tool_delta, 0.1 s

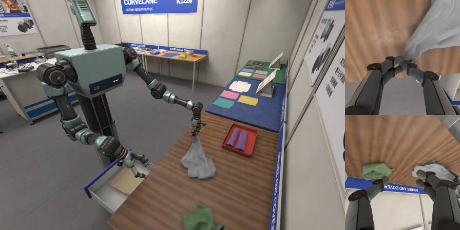R -156 694 530, 62 78 1, -2 0 100, 59, tips 0 -39 146, 12 38 147, -12 37 147. L 173 799 957, 0 100 0, -67 0 -75, 0, tips 0 6 144, 12 -6 146, -12 -5 145. Base. Camera 1716, -1 55 84, 100 2 0

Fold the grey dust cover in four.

R500500500500500500501i500500500m500500500 L500500500t500477486i500518490m500515492 B500500500
